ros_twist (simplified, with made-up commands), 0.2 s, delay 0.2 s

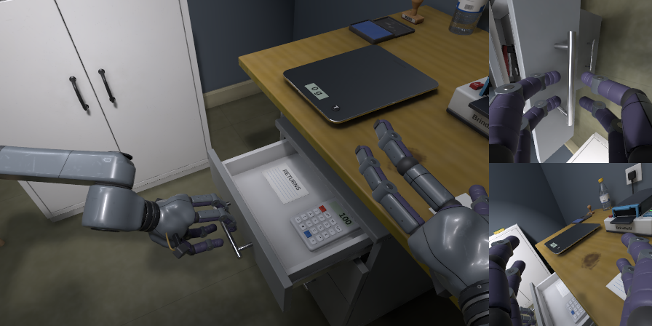R 534 -486 369, 97 25 -7, 21 -91 -36, 151, tips 22 -87 176, 22 87 176, -22 87 176, -22 -87 176. L 550 -139 39, 51 -51 -69, -49 49 -72, 30, tips 22 25 176, 22 -25 176, -22 -24 176, -22 24 176. Camera 163 -381 701, 64 28 -71, 35 -94 -5

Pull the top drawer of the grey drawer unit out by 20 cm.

right_twist: {linear: {x: 0.000, y: 0.000, z: 0.000}, angular: {x: 0.00, y: 0.00, z: 0.00}}
right_gripper: {position: 0.151}
right_thumb: {thumb_x: 0.000, thumb_y: 0.000, thumb_z: 0.000}
right_index: {index_x: 0.000, index_y: 0.000, index_z: 0.000}
right_middle: {middle_x: 0.000, middle_y: 0.000, middle_z: 0.000}
right_ring: {ring_x: 0.000, ring_y: 0.000, ring_z: 0.000}
left_twist: {linear: {x: -0.106, y: 0.102, z: 0.101}, angular: {x: 0.00, y: 0.00, z: 0.00}}
left_gripper: {position: 0.084}
left_thumb: {thumb_x: 0.000, thumb_y: 0.073, thumb_z: 0.001}
left_index: {index_x: 0.000, index_y: -0.073, index_z: 0.001}
left_middle: {middle_x: 0.000, middle_y: -0.074, middle_z: 0.001}
left_ring: {ring_x: 0.000, ring_y: 0.078, ring_z: 0.001}
